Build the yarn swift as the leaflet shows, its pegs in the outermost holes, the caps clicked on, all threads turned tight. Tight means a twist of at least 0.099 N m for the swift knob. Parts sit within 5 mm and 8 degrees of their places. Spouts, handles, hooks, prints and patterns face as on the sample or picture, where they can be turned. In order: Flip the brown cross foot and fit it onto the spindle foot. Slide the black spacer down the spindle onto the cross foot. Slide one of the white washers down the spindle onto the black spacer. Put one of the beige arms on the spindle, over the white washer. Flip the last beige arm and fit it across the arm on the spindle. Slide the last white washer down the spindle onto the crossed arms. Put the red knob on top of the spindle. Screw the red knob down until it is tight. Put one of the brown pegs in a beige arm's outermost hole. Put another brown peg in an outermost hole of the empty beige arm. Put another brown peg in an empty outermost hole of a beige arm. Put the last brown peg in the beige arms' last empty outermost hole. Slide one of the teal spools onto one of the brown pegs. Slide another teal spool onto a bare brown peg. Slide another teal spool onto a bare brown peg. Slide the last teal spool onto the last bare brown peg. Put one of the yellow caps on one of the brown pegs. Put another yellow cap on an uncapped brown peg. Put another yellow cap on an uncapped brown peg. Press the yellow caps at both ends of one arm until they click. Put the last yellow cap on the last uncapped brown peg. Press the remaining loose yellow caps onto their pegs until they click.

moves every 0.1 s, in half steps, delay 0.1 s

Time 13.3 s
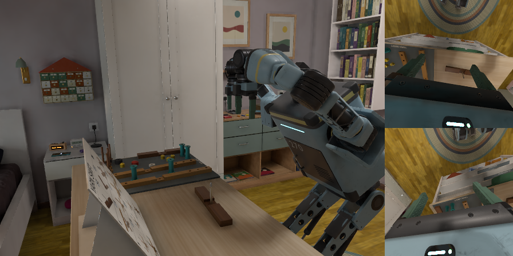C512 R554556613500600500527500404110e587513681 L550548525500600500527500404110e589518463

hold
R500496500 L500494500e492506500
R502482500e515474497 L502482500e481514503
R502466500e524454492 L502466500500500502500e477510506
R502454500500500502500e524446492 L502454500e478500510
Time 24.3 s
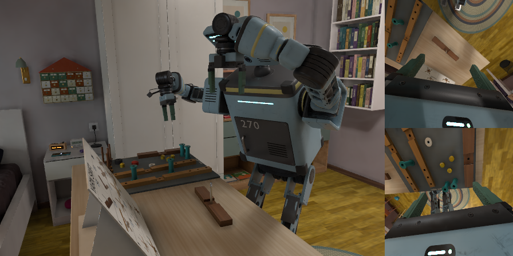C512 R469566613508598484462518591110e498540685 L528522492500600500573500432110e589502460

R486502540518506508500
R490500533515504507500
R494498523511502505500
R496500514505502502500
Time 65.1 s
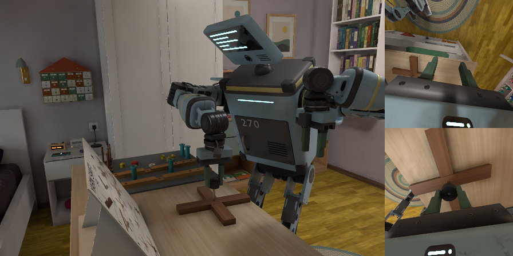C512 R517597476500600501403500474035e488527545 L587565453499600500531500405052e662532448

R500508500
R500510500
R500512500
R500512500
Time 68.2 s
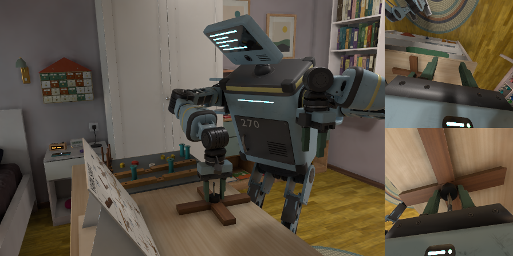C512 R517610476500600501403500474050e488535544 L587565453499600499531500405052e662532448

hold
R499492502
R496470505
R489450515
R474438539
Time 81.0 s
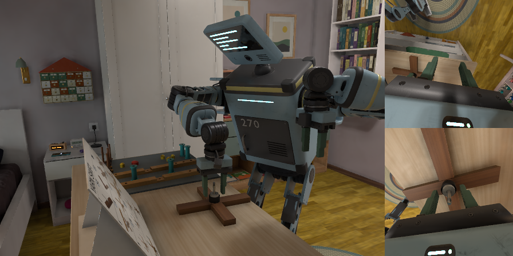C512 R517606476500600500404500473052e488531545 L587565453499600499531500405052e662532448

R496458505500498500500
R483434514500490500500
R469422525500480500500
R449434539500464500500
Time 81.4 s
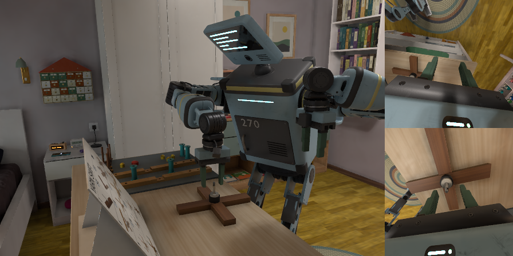C512 R514595478500600500405500468052e486527547 L587565452499600500531500405052e662532448

R436462550503448499500
R428490557503442499500
R424506560503440499500
R424516560503438499500
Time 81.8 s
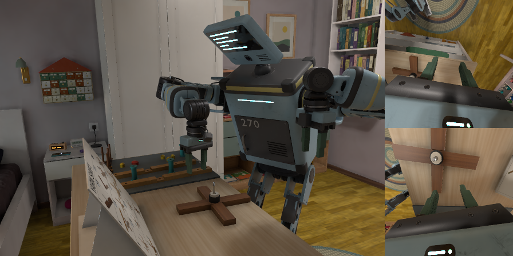C512 R500588489500600500424500435052e475522559 L587565453499600500531500405052e662532448

R424520560503438499500
R424520560503440499500e459512567
R424520560503440499500e463506571
R424520560501438498500
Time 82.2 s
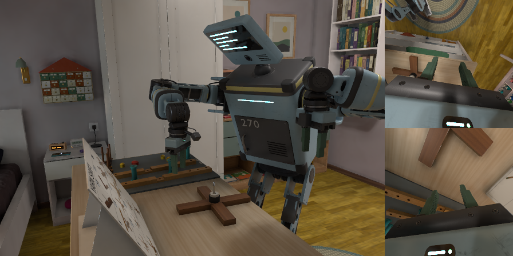C512 R484593502500600500460500408052e464525573 L587565453499600500531500405052e662532448

R425520558501438498500
R425522558503440499500
R425520558502440501500
R427524559501440498500
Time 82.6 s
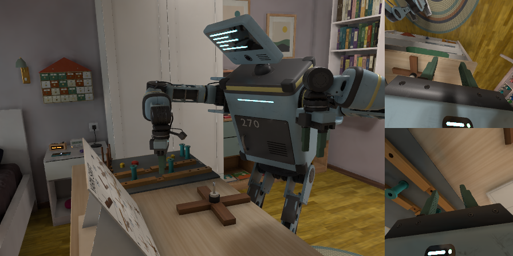C512 R467597515500600500505500400052e458527588 L587565453499600500531500405052e662531448

R430526556501442498500
R446530541502456501500
R469534525502474501500
R487524509500488500500
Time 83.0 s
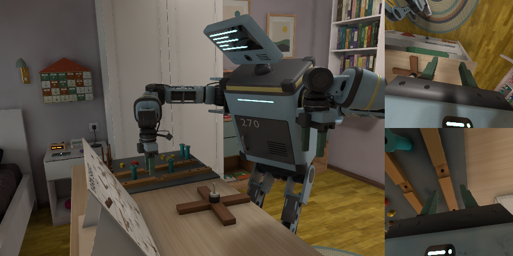C512 R454603525500600500540500408052e455531600 L587565453499600499531500405052e662531448

hold
hold
R500500500
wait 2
R502520501500502500500e501502494
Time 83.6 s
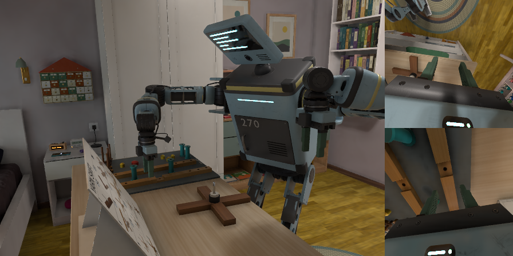C512 R453605526500600500543500410052e455533601 L587565453499600499531500405052e662531448

R502538501501504498500
R500540500501504498500
R500534500
hold
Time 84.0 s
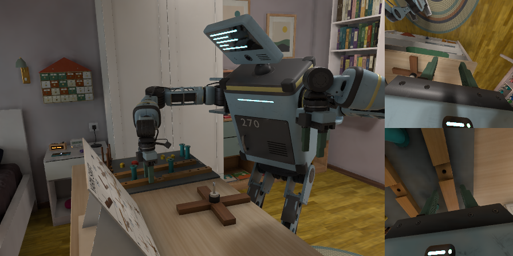C512 R453612526500600500541500409052e455535600 L587565453499600499531500405052e662531448

R500504500
hold
hold
R500500500500500500471
hold
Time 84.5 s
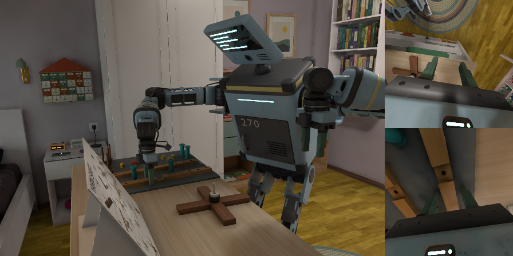C512 R453614526500600500541500409052e455536599 L587565453499600499531500405052e662531448

hold
hold
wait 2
R504488495
R513464491499504502500
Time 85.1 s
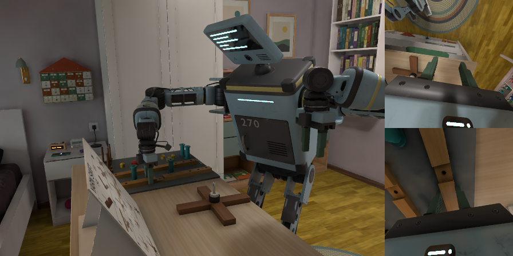C512 R453614526500600500541500409032e455536599 L587565453499600499531500405052e662531448

R532446477499512502500
R554446463500526500500
R571454451500534500500e511472452
R578462445500538500500
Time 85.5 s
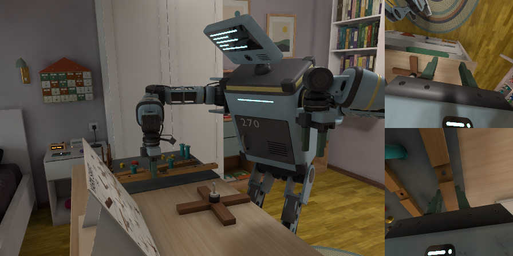C512 R460604521500600500531500405032e455532596 L587565453499600499531500405052e662531448

R580470444500538500500
R580474444500538500500
R580474444499538502500
R581472442497538501500e532482431
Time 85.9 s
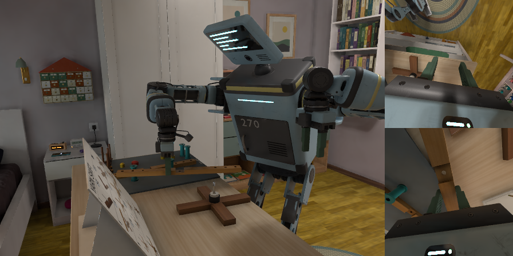C512 R477598510500600501503501400032e459528583 L587565453500600499531500405052e662532448

R580474444498536499500e534482434
R580476444498536499500e541480433
R580476444497536501500e545482435
R580478444497536501500
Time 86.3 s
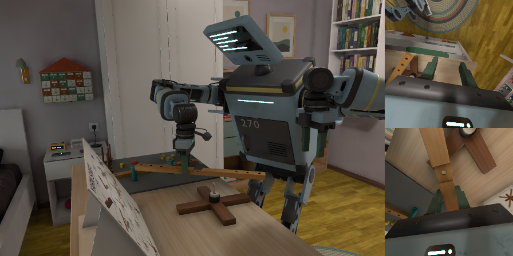C512 R495592497500600500475500403032e467524568 L587565453500600499531500405052e662532448

R568494456500530500500
R545506468500520500500
R525518483
R510510493498502499500
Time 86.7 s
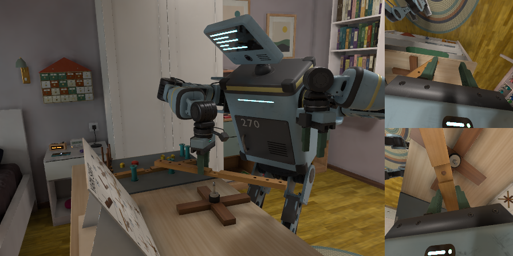C512 R509590488499600501454500411032e476523556 L587565452499600499531500405052e662532448

hold
hold
hold
hold
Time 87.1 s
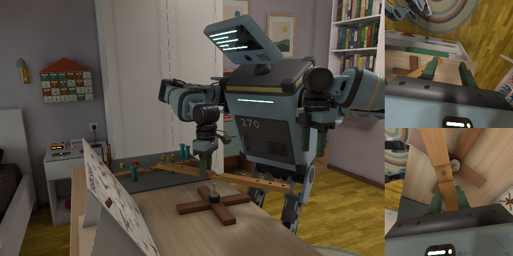C512 R510592487499600500453500412032e477524555 L587565453499600499531500405052e662532448

R490498484
R482496472
R484496473
R491498481
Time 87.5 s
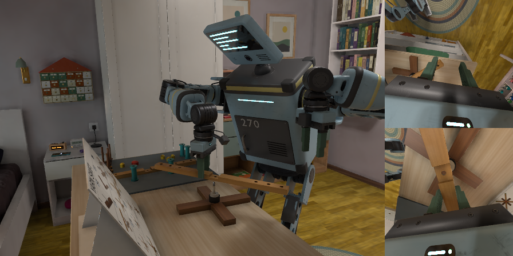C512 R508591483500600500453500412032e478525554 L587565453499600499531500405052e662532448

R495502491
R496506498
R497508501
R498510499
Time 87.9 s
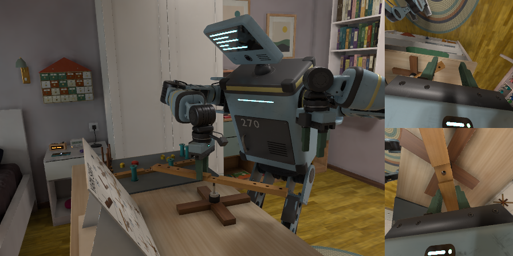C512 R507592481499600500453500412032e479526552 L587565453499600499531500405052e662532448

R500510500
R502510501
hold
R500502500
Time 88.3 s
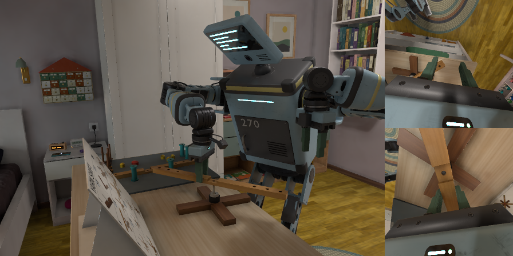C512 R507594481499600500453500412032e479527552 L587565453499600499531500405052e662532448

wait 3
R500500500
R503502499
R503506499
R500510500
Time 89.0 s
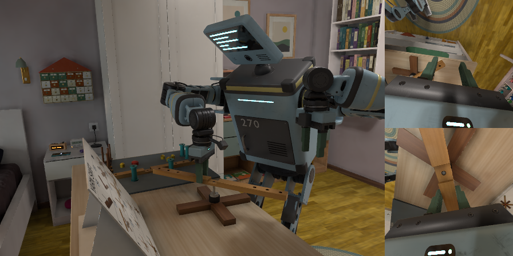C512 R507595481499600500453500412032e479527552 L587565453499600499531500405052e662532448

R500512500
R500512500
R500510500
R500510500
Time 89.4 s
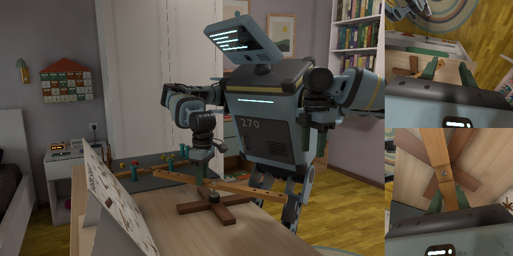C512 R507598481499600500453500412032e480529552 L587565453499600499531500405052e662532448

R500510500
R500510500
R500510500
R502510501
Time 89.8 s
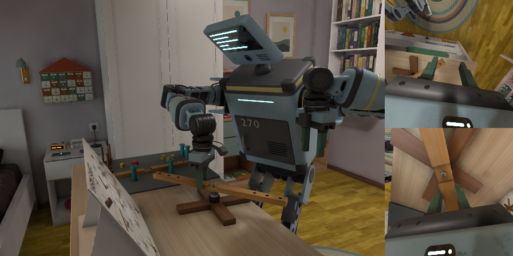C512 R507600481499600500453500412032e480530552 L587565453499600499531500405052e662532448

R502510501
R500510500
R500512500
R500510500
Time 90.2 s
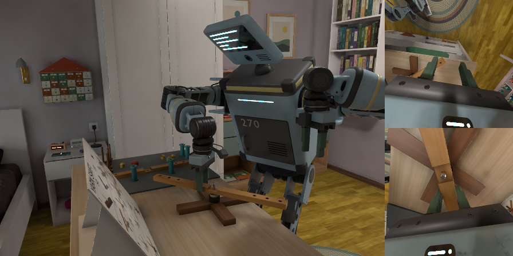C512 R507602481499600500453500412032e480531552 L587565453499600499531500405052e662532448

hold
R500502500
hold
hold
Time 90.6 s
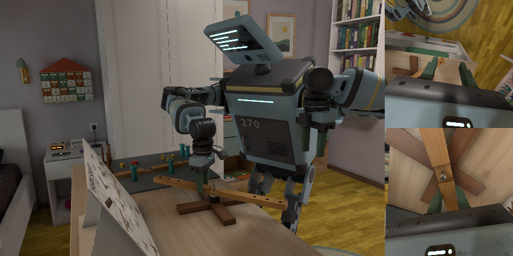C512 R507603481500600500453500412032e480532552 L587565453499600499531500405052e662532448

R500502500500500500520
hold
hold
hold
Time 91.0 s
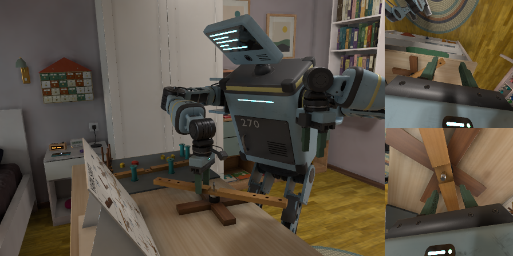C512 R507604481500600500453500412052e479532552 L587565453499600500531500405052e662532448

R499486502
R497460503
R490434513500508500500
R481418531500522500500e480442530
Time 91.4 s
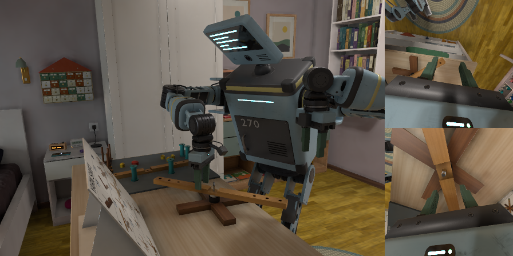C512 R507598482500600500453500412052e479530552 L587565452499600500531500405052e662532448

R468424551499540502500e467442549
R457450570499556502500
R451480583500566500500
R445496587500570500500
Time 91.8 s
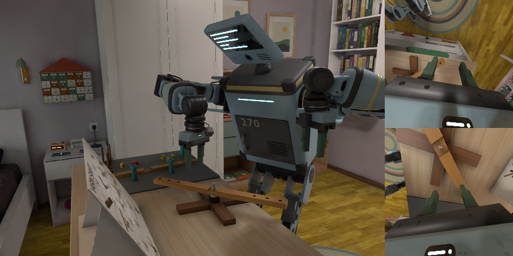C512 R499585494499600500427499432052e472520563 L587565453499600500531500405052e662531448

R445510587500570500500
R447514588500568500500
R449514587500568500500e466496590
R447514588500568500500e472496591
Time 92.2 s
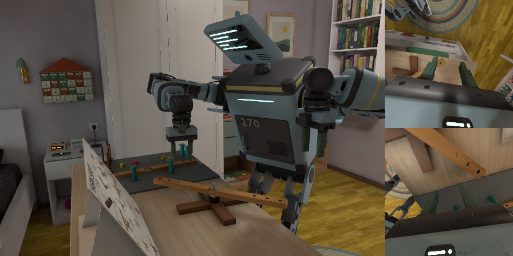C512 R487586513499600500403499477052e462518582 L587565453499600500531500405052e662531448

R447516588500570500500e476500597
R448514586499568502500
R448514586499568502500
R447516588500570500500
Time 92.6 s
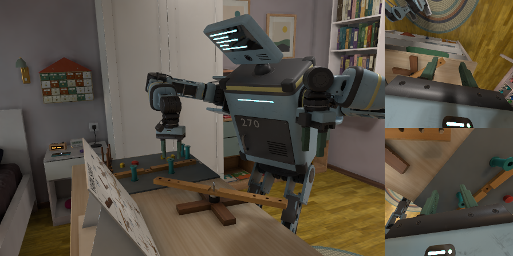C512 R476590532499600500404499528052e456518602 L587565453499600499531500405052e662531448

R447516588500570500500
R447518588500568500500
R449528582500568500500e509520587
R454542578502568501500e512522576
